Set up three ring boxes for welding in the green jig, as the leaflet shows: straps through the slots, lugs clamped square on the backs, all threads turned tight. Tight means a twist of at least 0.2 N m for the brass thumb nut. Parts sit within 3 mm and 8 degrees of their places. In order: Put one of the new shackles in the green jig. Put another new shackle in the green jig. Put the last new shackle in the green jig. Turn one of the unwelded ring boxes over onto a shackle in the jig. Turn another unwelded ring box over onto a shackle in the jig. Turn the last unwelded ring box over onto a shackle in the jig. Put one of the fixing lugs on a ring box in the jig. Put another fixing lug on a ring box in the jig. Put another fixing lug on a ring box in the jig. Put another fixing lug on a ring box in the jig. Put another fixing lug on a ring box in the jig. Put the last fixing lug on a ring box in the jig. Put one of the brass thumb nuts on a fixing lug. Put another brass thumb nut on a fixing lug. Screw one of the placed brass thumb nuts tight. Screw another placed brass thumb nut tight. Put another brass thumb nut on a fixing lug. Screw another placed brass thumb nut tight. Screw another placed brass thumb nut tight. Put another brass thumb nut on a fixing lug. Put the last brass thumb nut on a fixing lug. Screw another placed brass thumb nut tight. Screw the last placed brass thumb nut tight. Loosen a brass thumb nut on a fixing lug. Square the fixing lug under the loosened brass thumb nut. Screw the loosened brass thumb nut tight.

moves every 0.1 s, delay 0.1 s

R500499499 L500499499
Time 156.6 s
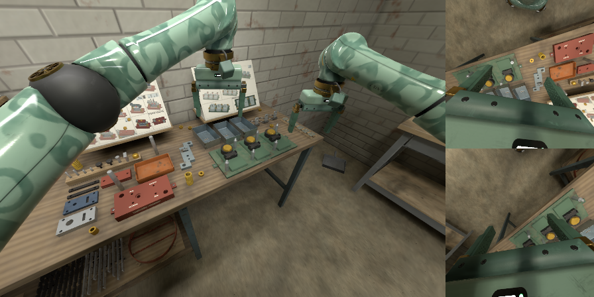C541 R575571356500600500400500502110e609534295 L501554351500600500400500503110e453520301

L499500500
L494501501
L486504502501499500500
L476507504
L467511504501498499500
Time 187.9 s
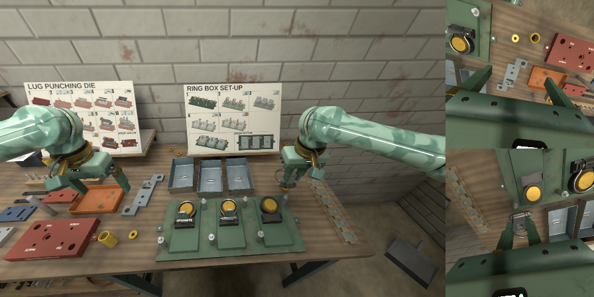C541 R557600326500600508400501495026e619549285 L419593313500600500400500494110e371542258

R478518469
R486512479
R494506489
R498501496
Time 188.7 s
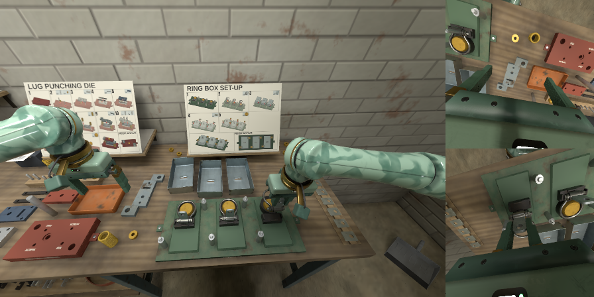C541 R547609312499599510400500494026e617553287 L419593313500600500400500494110e371542259

R500521498501500500500
R500516499
R500513499
R500511499
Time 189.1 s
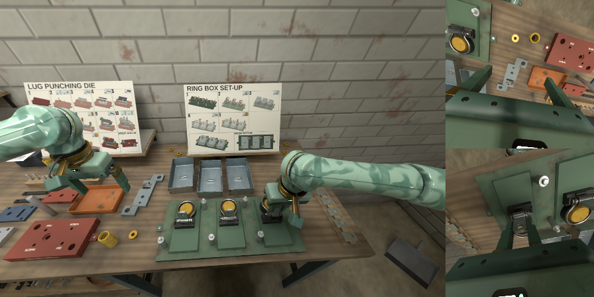C541 R547617312500599511400500494026e616558286 L419593313500600500400500494110e371542258

R500506499
hold
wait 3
R500500500500500500520
hold
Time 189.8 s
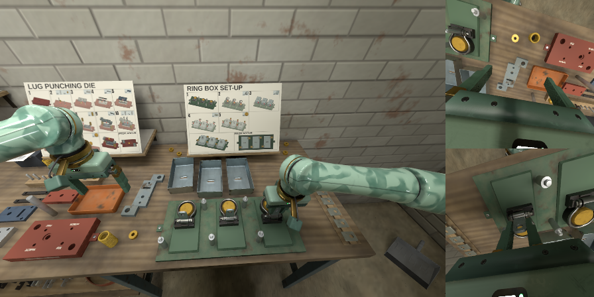C541 R547620312500599511400500494026e616560285 L419593313500600500400500494110e371542258

hold
hold
R500492499
R500480499
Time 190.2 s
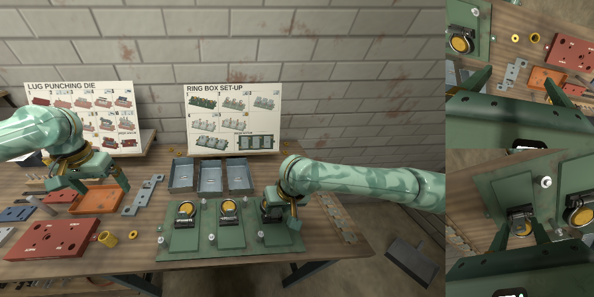C541 R547620312500599511400500494046e616560285 L419593313500600500400500494110e371542259

R501470501500500504540
R502466502499500510540
R503469502498499515540
R503475502497498520525
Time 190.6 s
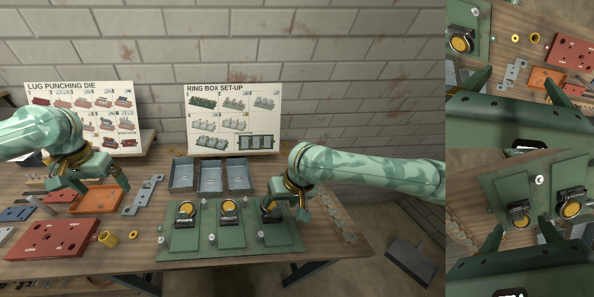C541 R547609312493599511400493494086e620554283 L419594313500600500400500494110e371542258

R503481503497499522500
R503482504497499523500
R504481504497499523500 L503502505500500500460
R504480504497499523500 L509505516500500499460
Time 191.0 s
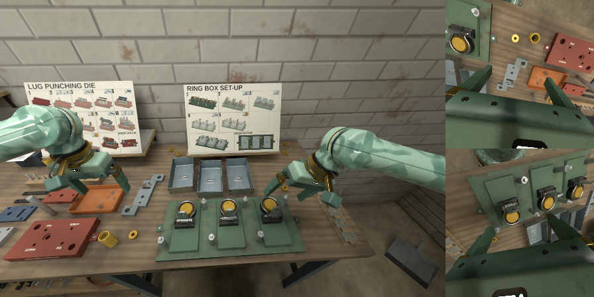C541 R549599314462592506408463493110e630552271 L419593313500600500400500494110e371542259

R504480504498499523500 L516510528500499499460
R504480504498499523500 L522513539500498499460
R505480504497499523500 L526515546501498498460
R506479504497499523500 L528516548501499498485
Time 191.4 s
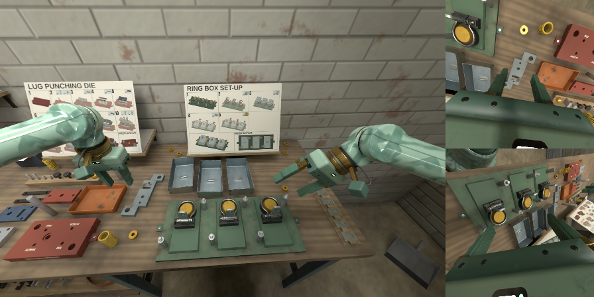C541 R550590315433574502426433493110e635550260 L425597324502600499400501493035e377545269

R505479504497498523500 L528516548501499498500
R506478504497498523500 L528516549502498498500
R503481503498498520500e499515495 L523515540502498498500
R502486501499499515500e495530496 L515515526
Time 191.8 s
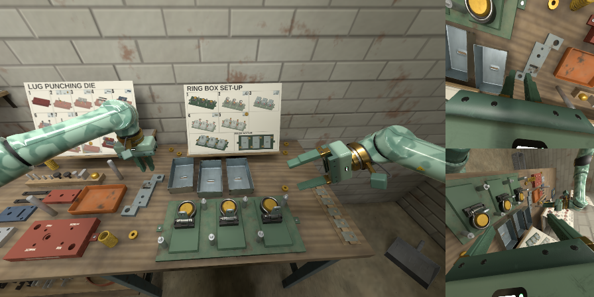C541 R553581317412548498452412495110e637550256 L437605345505600499401505490020e393550286

R502491500498499511500e493537495 L509513515
R503492500498500509500e491536495 L507513511
R503491501499500508500e489534496 L507513512501500499500
R503489501499499511500e482542498 L507515510
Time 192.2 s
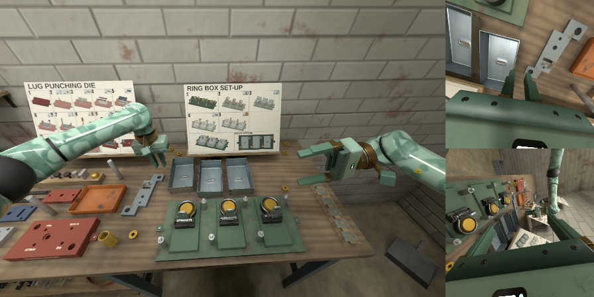C541 R554576318405530497470405497110e634564253 L442611354506600500401506489020e402554292

R504484502498498516500e465563502 L504520505
R506482503498499518500e448573507 L502520501
R505485503498499516500e440564512 L500511500
R502491502498499511500e447543514 L499502500501500500500
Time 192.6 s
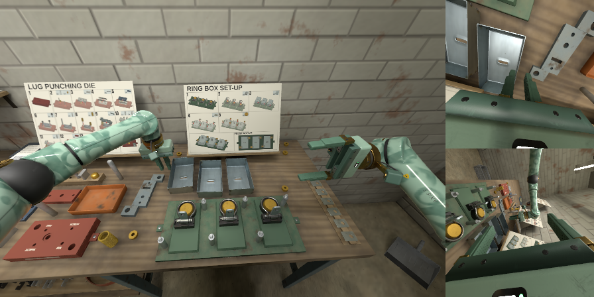C541 R556570319401510495490400499110e620588254 L445619356507600500401507489020e406558293

Re471520510
R499498499
hold
hold
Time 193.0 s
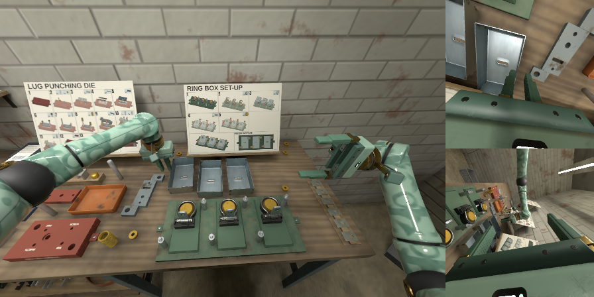C541 R557568320400500495500400501110e607599257 L444620356507600500401507489020e406558293

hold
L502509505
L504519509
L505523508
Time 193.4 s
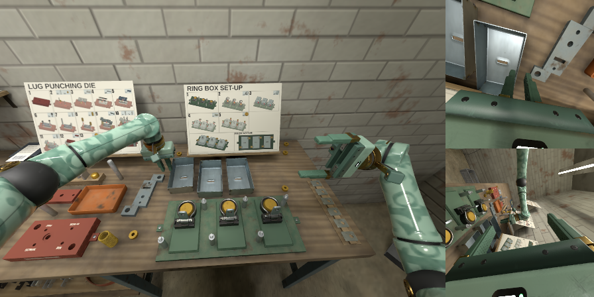C541 R557567320400500494500400500110e607599258 L445622358507600500401507489020e407559293

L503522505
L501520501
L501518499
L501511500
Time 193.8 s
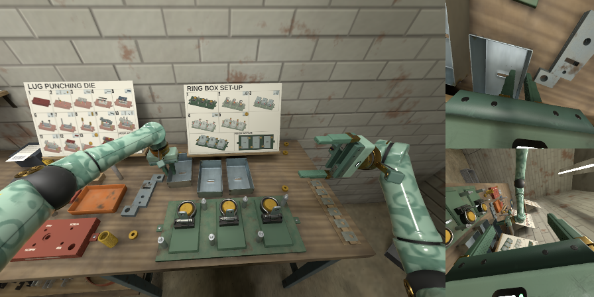C541 R557567320400500494500400500110e607599258 L446632360507600500401507489020e413563294

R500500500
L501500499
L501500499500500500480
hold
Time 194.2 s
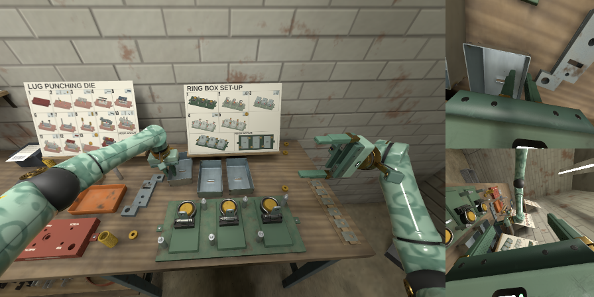C541 R557568320400500494500400500110e607599258 L446633360507600500401507489020e414565294

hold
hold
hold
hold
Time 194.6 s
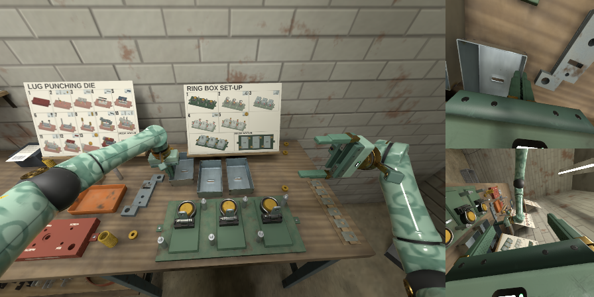C541 R557567320400500494500400500110e607599258 L446634360506600500401506489002e414565294

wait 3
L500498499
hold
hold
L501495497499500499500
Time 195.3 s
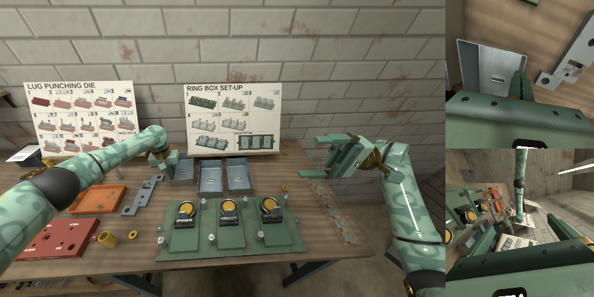C541 R557568320400500494500400500110e607599258 L446634359506600500401506489002e414565294

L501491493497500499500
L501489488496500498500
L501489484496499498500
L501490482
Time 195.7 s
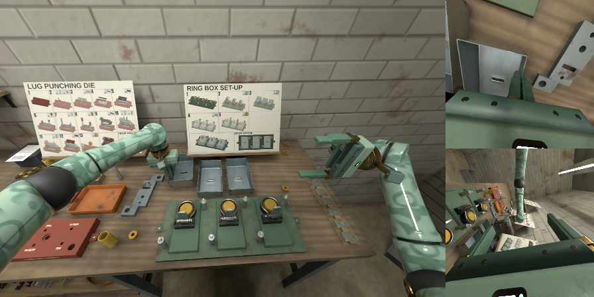C541 R557568320400500494500400500110e607599257 L447631355507600494401506489002e413564294

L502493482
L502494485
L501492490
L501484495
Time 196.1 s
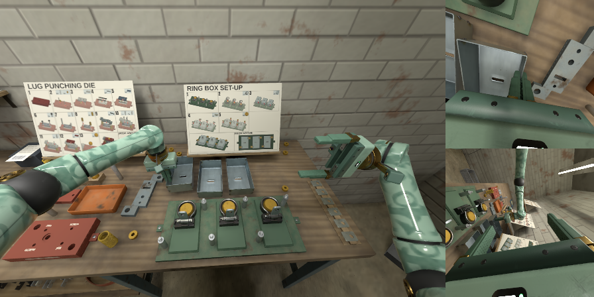C541 R557567320400500494500400500110e607599258 L447629349507600493401506488002e407563291

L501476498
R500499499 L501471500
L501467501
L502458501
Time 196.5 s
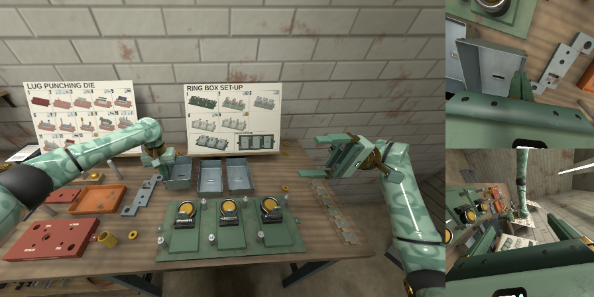C541 R557567320400500494500400501110e607599257 L447621347505599491401504488002e405559291

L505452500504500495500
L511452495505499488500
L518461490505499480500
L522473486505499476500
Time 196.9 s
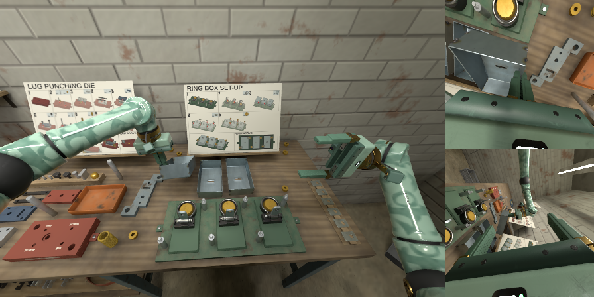C541 R557567320400500494500400500110e607599258 L450603346515599493402514488002e401551291

L523482484505500476500
L523484483504500477500
L523484483503499477500
L523483483502499477500
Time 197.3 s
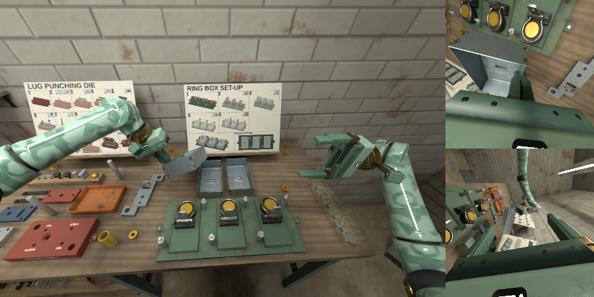C541 R557567320400500494500400500110e607599258 L460595339547588499412546490002e392555283

L522483483503500477500
L522483483503500476500
R498499499 L523485484503500476500
R488497498 L523484484503499476500
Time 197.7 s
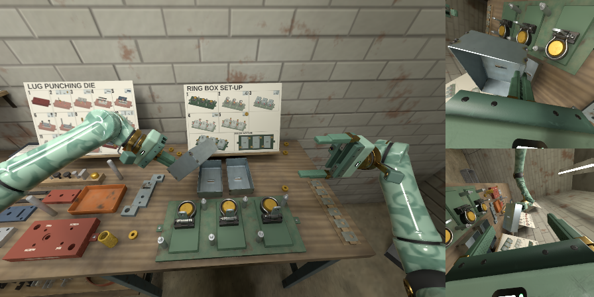C541 R557567320400500494500400500110e607599258 L469589332573568502432573492002e386562275

R474495497 L521483483503499477500
R459492496e475513507 L520482482503500477500
R449491496e467515510 L520482483503500477500
R444490496e465513511 L520482483503500477500
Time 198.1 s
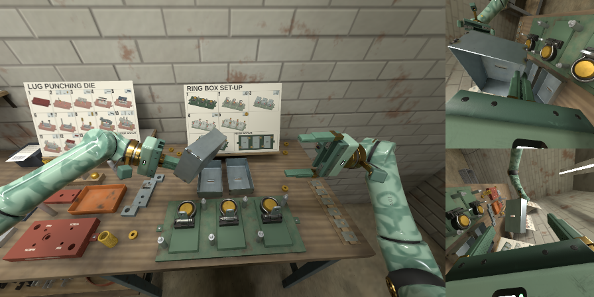C541 R544565319400500494500400500110e601602259 L479582325592540504461592495002e384571268

R443490496e464511511 L520482483503500478500
R445490495e464509511 L519482483502500478500
R448491495e464507510 L518483483502500479500
R458493497 L513486487502500483500
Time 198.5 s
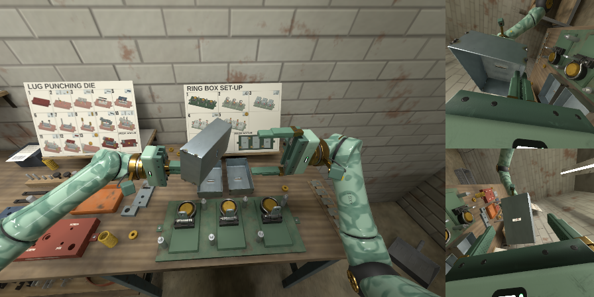C541 R519561317400500494500400500110e585607265 L487575318600508506493600499002e387582260

R470495498 L509489491501500488500
R485497498 L505494495501500493500
hold
hold
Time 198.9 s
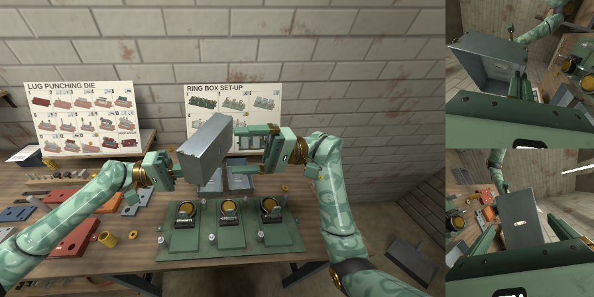C541 R509560317400500494500400500110e577608267 L490571315600493506507600500002e391590256

hold
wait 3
R501500499
hold
hold
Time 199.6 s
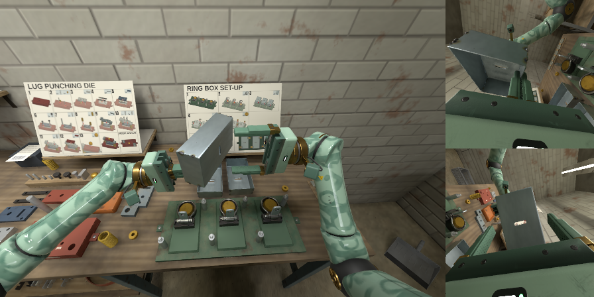C541 R509560317400500494500400501110e577608267 L490572315600493506507600500002e391590256

hold
R498499500501505500500
R495500501501510500500
R493500501501513500500e483510484
R492500501501515499500e479511481
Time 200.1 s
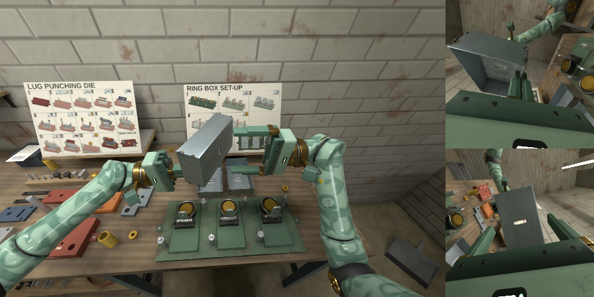C541 R508560317400500502500400500110e575609265 L490572315600493506507600500002e391590256

R493500501501517499500e479510480
R494500501501517500500e477509479
R494500501501516500500e475508479
R493500502500515499500e474505481
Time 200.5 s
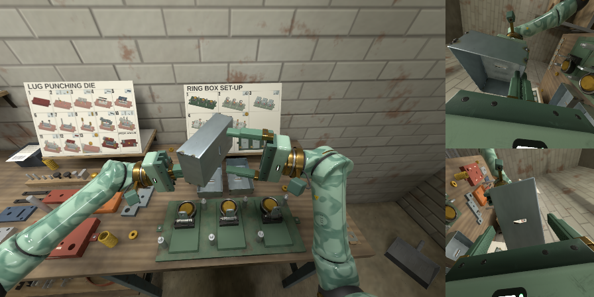C541 R505560318403501525498400498110e566614256 L490572315600493506507600500002e391590256

R489499504500511500500
R485499506500506500500
R483500507500503500500
R484500506
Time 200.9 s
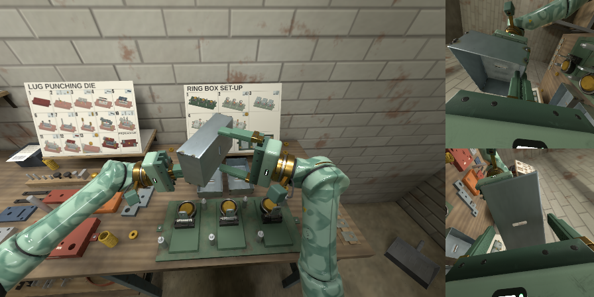C541 R500561320409502540498400498110e555615251 L490572315600493506507600500002e391590257

R490500503
hold
hold
R501499499500500500460
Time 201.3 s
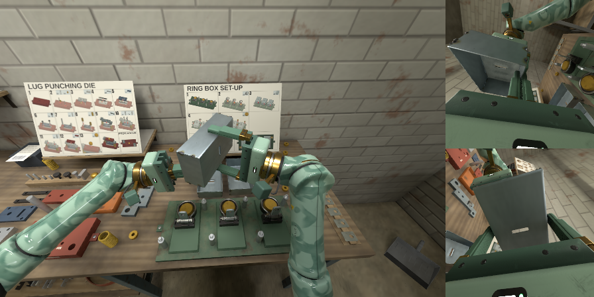C541 R495561322409501541498400498110e551614251 L490572315600493506507600500002e391590256

R500499499500500500460
R500499499500500500460
R500499499501500500490
R500499499501500500490
R500500499500500500490
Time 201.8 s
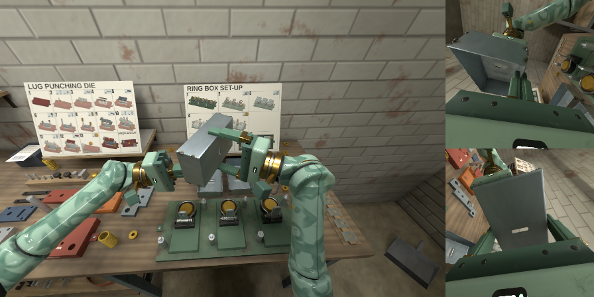C541 R496561322409501541498400498100e551614251 L490572315600493506507600500002e391590256

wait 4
R500499500 L501498499500500499516
hold
hold
hold
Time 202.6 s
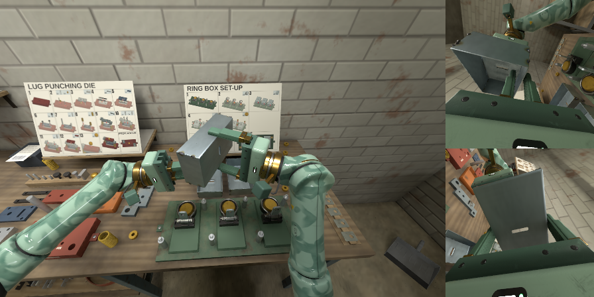C541 R496561322409502541497400499100e551614252 L490571315600493506507600500018e391590256

L493501499
L481502498
L467502498500500501500
L455503498500500503500e485495479
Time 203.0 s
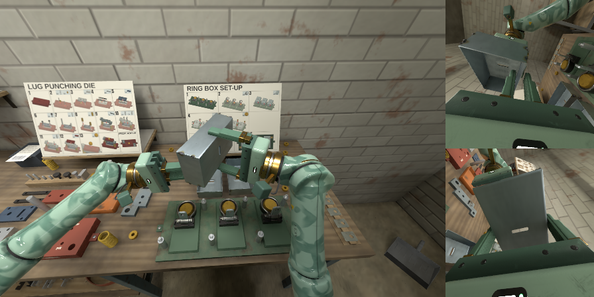C541 R495561322409502541497400499100e551614252 L484572314600493506507600500018e389590254

R503500499499500498500 L456506500500500508500e487494483
R507505499497500493500 L466509503499500516500e485483495
R512509500495500488500 L476509506499500521500
R517513500493500483500e532493527 L479509507499500523500
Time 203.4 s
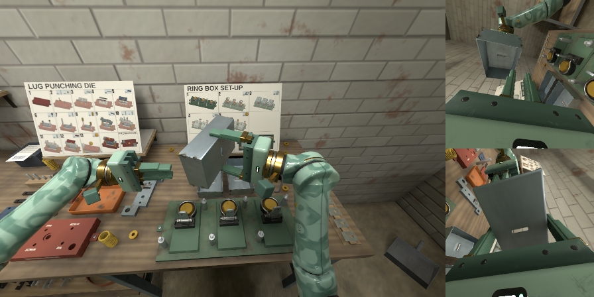C541 R498563322409510541490401502100e554614254 L468575316599510506490600499018e383585248

R520516500491500480500e539489533 L478510506498501523500
R521516500490500480500e544483534 L477510506498500523500
R522516500490500479500e545477533 L477509506499500523500
R524516500491500479500e544473532 L477509506499500523500
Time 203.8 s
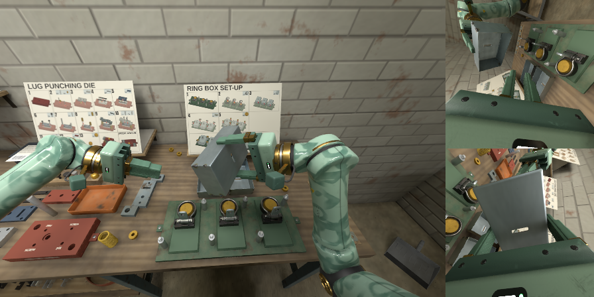C541 R506570322417542538461409516100e571609266 L458580318590543506457590497018e376572252

R524515500491500479500e541470529 L477509505498500522500
R524515500490500479500 L476508506498500523500
R524515500491500479500 L476507506499501523500
R525515499491500479500 L476508505499501523500
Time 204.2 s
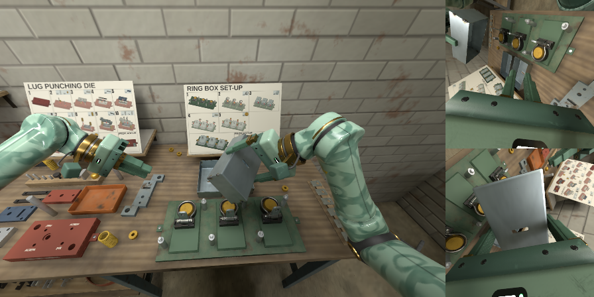C541 R516578322436571529435429528100e588596279 L448584322571571504429571496018e375564257

R525514499490500479500 L475508505498500523500
R526513499490501479500e519462518 L475507506498500523500
R526512499491501479500e514464516 L475506506499500523500
R525512498491500479500 L475506505499500523500
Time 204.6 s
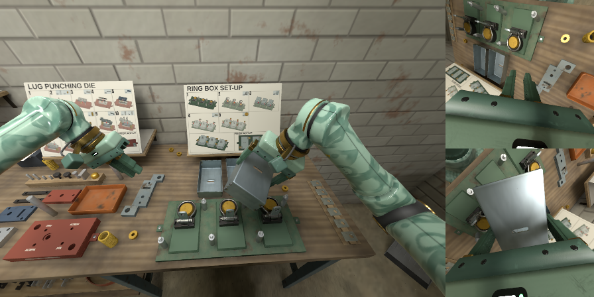C541 R527585322462591518417458537100e600580287 L437588324543590502410543495018e376557263

R526511498490499479500e512457515 L474506505498500523500
R526510499490499479500e510455514 L475505505498500522500
R526510500493491482500e510462508 L479504504499501519500
R525511500497475488500e510483499 L484503503499501514500
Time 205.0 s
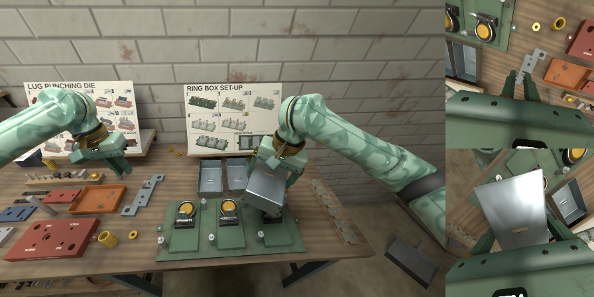C541 R538591321492600503408492539100e604563294 L426590327511599501401511494018e378552269

R522518500499468494500e508509491 L491501501499500509500
R516532500500472498500e504530485 L497500499500500504500
R509537500500482499500e501535484
R503531499500493500500e498528488
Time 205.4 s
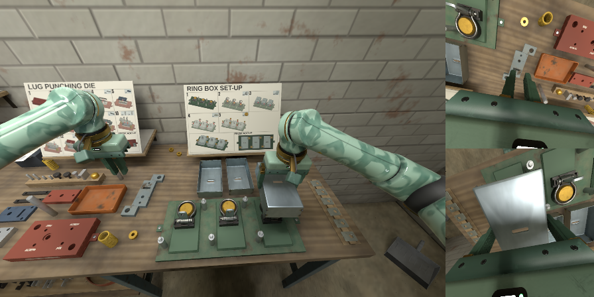C541 R546602322500600500400500497100e607565290 L423591328500600500400500494018e380551272

R500520499
hold
R499499499
hold
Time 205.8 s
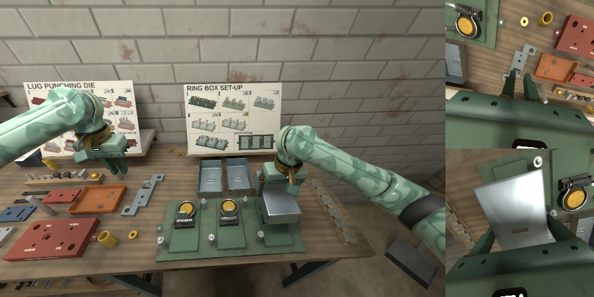C541 R547610321500600500400500495100e607574286 L423591328500600500400500494018e380551271

hold
R500498500
R500498498
R501500489
R501503480
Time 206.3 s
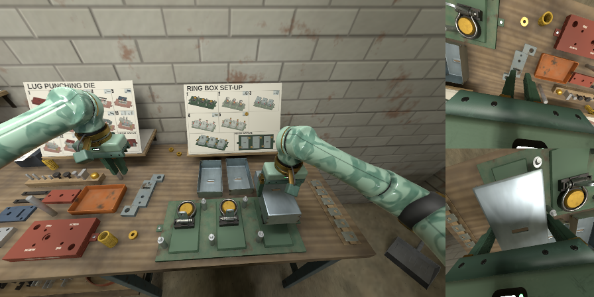C541 R547610321500600500400500495100e607574286 L423591328500600500400500494018e380551271

R502506476499500500500
R501507477
R501509486e502508492
R500511495e499511493
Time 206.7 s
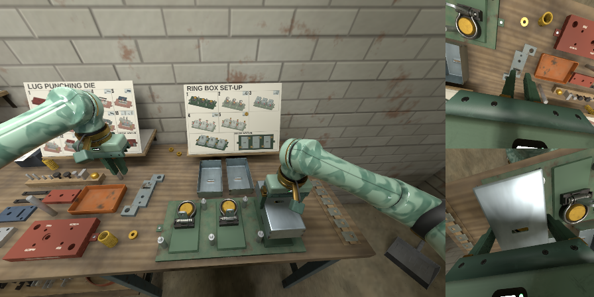C541 R547613312500600500400500495100e611575283 L423591328500600500400500494018e380551272

R500512499e497510494
R500512500
R500513499
R500513499
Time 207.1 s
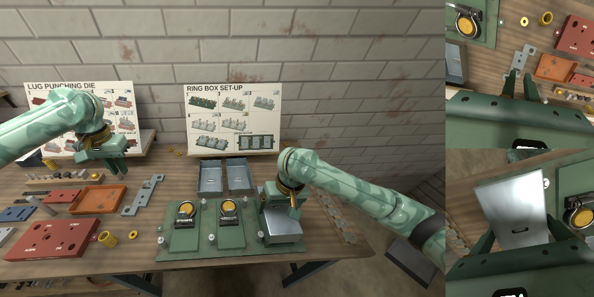C541 R547620311500600499400500495100e610580279 L423591328500600500400500494018e380551271

R500514499
R500514500
R500512499
R500510499
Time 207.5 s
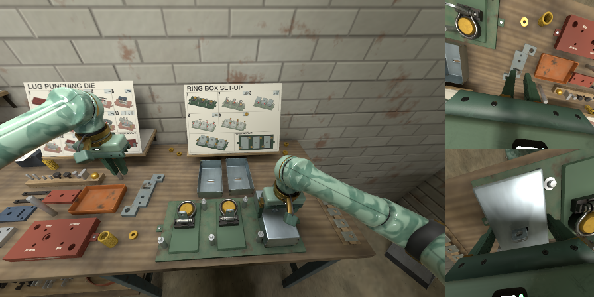C541 R547627311500600499400500494100e609584276 L423591328500600500400500494018e380551271

R500509499e497508495
R500507499e497508495
R500503500
hold
